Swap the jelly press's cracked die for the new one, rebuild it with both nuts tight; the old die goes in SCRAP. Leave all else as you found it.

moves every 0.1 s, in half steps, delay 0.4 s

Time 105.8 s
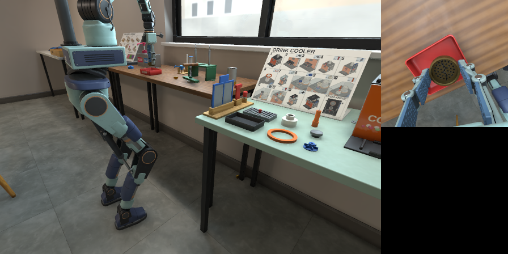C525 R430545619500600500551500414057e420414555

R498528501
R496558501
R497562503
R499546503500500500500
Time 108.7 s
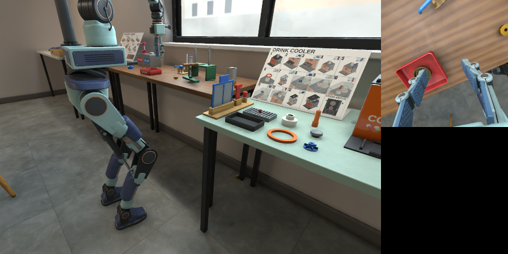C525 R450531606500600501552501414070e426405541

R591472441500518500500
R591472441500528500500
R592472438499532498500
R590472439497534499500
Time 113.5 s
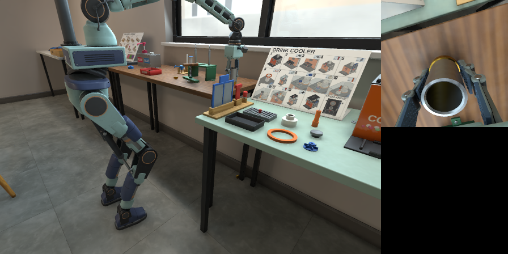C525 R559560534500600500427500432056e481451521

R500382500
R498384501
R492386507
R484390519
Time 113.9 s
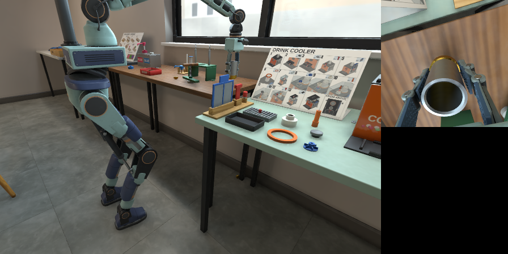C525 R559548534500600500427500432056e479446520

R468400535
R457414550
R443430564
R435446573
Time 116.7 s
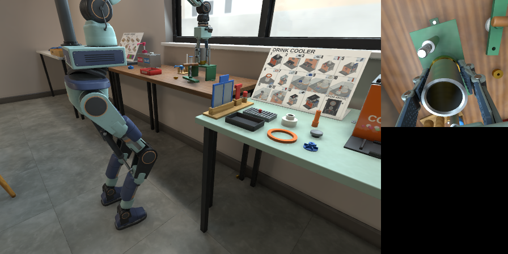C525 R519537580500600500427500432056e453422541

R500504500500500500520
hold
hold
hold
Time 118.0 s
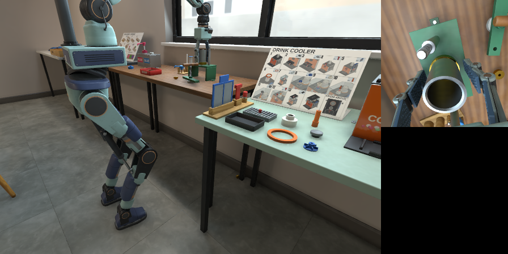C525 R519536580500600500427500432076e453423541

R480430463500440500500
R472460446498436501500
R464488432498436501500
R458512422498434501500
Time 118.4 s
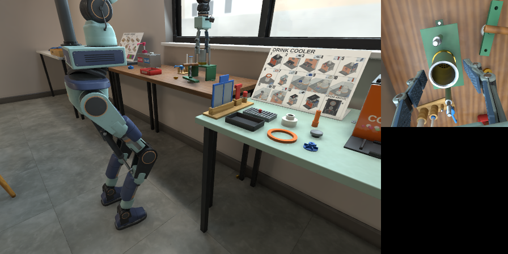C525 R519521579500600500438500421076e450416537

R457528418500434500500
R458542422500436500460
R460554425498436501500
R466560438498444501500
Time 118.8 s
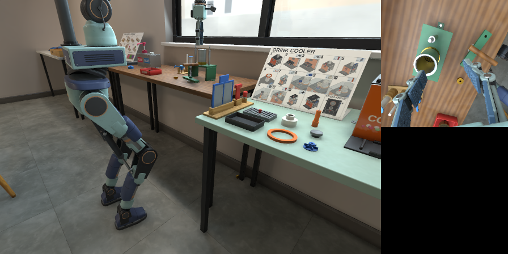C525 R513511568500600500481500402076e444406526

R478560459498462501500
R490546478498480501500
R495522491
R497504499500498500500
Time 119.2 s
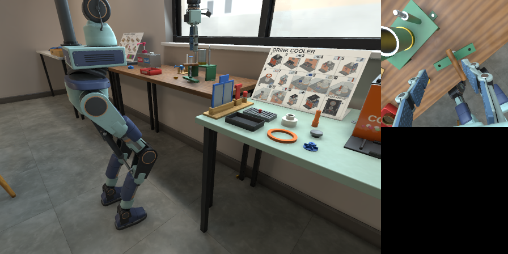C525 R504520551500600500530500404065e440400516

hold
R500500500
R500510500
R500530500
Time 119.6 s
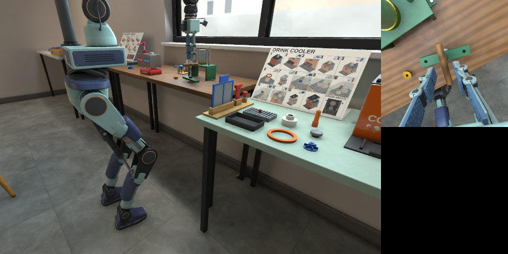C525 R500529545500600500547500412036e442401514

R501540502
R503536501
R500526500
R500520500
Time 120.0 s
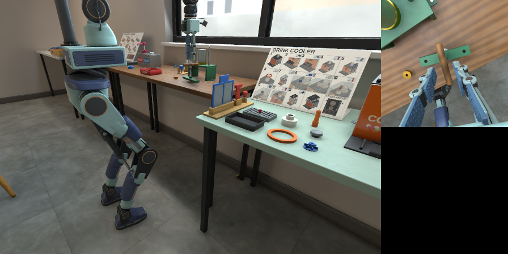C525 R500530545500600500547500412036e442401514

R500516500
hold
hold
R500498500500500500464
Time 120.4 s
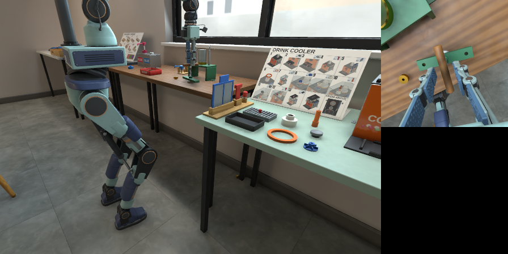C525 R500537545500600500547500412036e446404516

R500500500
hold
hold
hold
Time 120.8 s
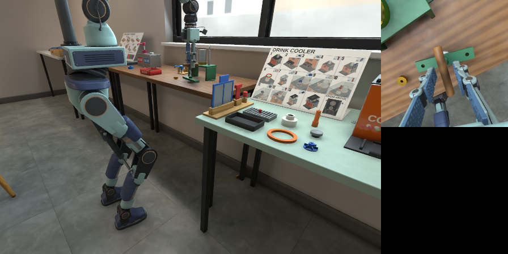C525 R500539545500600500547500412036e448405517

hold
R500496500
R500480500500498500500
R501454502500496500500
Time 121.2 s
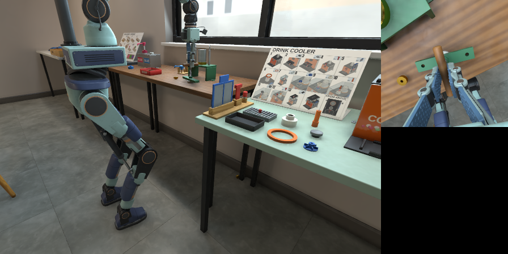C525 R500539545500600500547500412015e448405517

R502424506500492500500
R502402512500486500500
R504390522499482498500
R504390533499480498500
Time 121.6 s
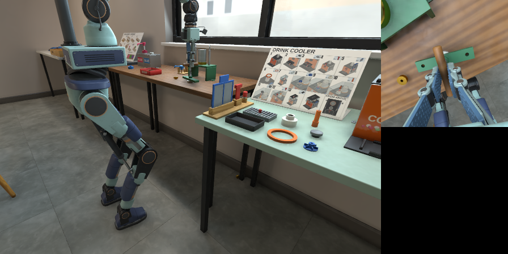C525 R500538545500600500548500412015e447404516

R506396545502478499500
R511404553502480499500
R521414563500486500500
R531424574500490500500
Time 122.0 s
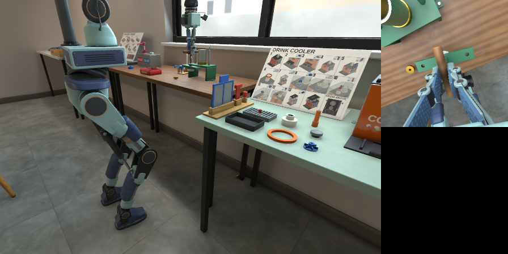C525 R501519548500600500556500417015e438398513

R547440581
R559458579
R562474571
R553488557
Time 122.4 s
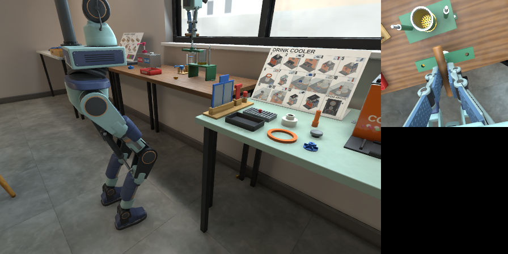C525 R503498559500600500567500426015e435397513

R531494533
hold
R502494499
hold
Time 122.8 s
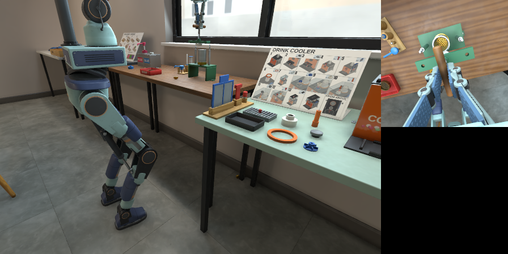C525 R515489576499600499569500427015e446406523

R500500500
R500512500
R500524500
R500528500
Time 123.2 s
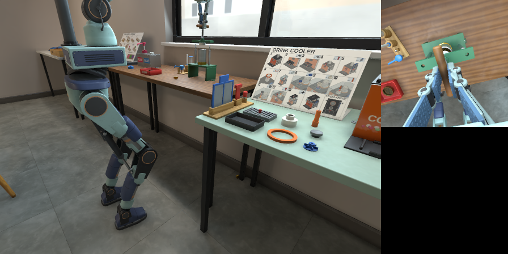C525 R519488580500600500568500427015e450410526

R500524500
R500514500
hold
hold
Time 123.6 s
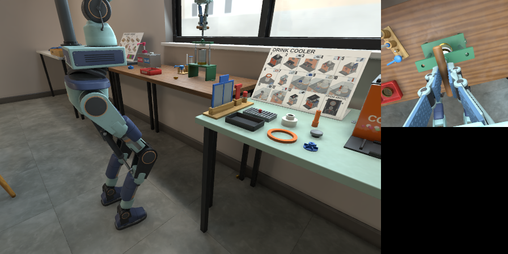C525 R519491580500600500568500427015e450410526

hold
hold
hold
R499500498
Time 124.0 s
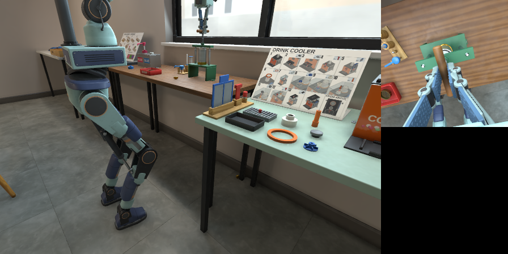C525 R519495580500600500568500427015e451411527

R499506498
R500512500
R500514500
R498514501
R497508499
hold
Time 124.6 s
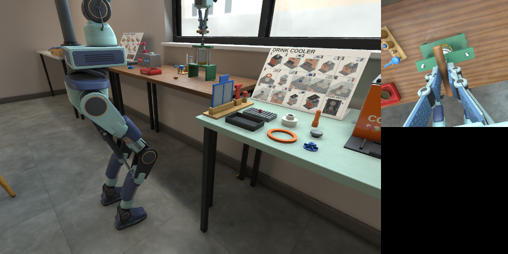C525 R519496580500600500568500427015e451411527

R500500500
hold
R500502500500498500521
hold
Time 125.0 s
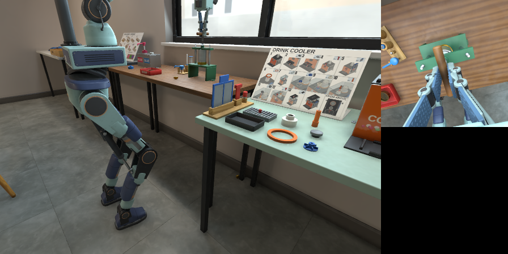C525 R519499580500600500568500427015e451411527

R500502500500500500500
hold
hold
hold
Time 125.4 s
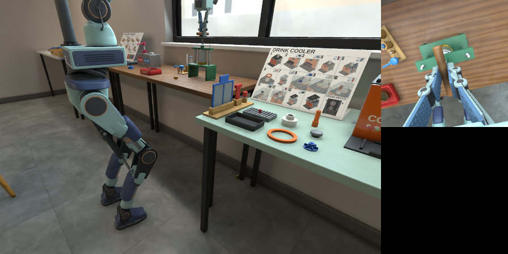C525 R519499580500600500569500428017e451411527

R500496500
R500478500
R497456497
R488444490
R477444479
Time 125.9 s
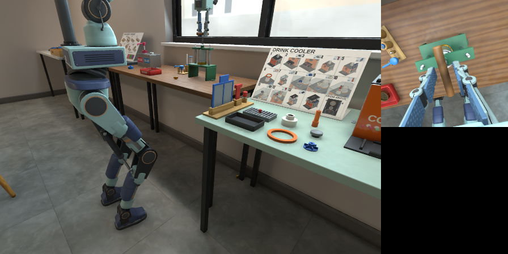C525 R519499580500600500569500427036e451411527

R458462462
R443486449
R435518451
R436548466500498500506
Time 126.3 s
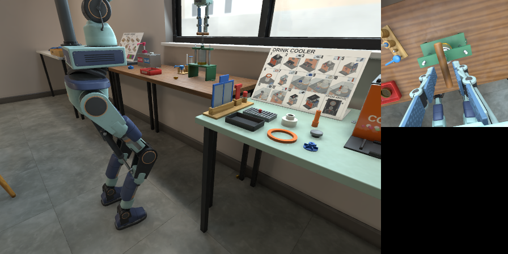C525 R518491579500600500569500427036e449409526

R443574483498484501500
R449588493498466501500
R455594504498442501500
R458596507498422501500
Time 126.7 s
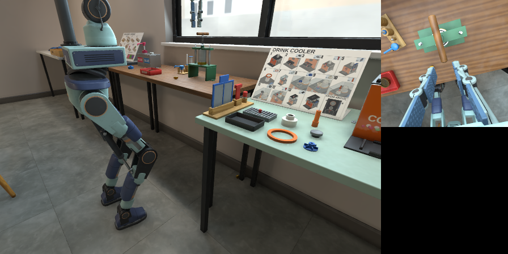C525 R507488569501600501569500427036e438399517

R461596510500414500500
R461598510500410500500e537518503
R461596510500410500500e543524506
R461596510500410500500
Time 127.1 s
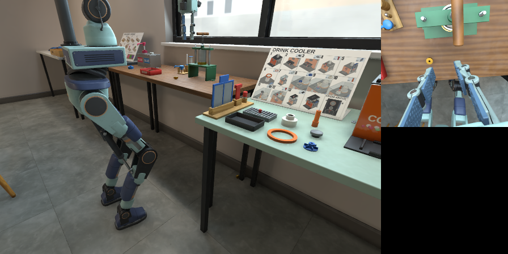C525 R495506567500600500585500447042e435397516

R461596510500412500500
R464594511500418500500
R467582510502438499500
R472566506502460499500
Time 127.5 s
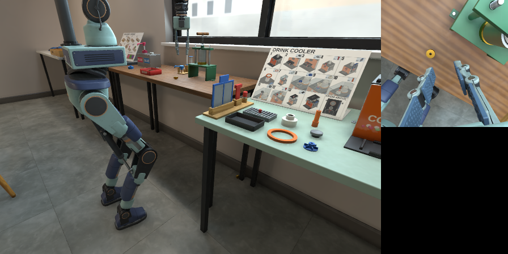C525 R487527569500600500599500511042e442402518

R484538504500482500500
R494510502500496500500
R500498500
hold
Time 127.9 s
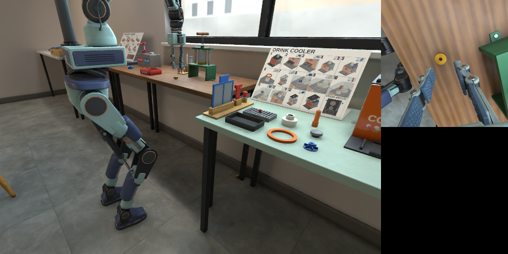C525 R479547572500600500576500564042e451409522

hold
hold
R500518500
R500536500
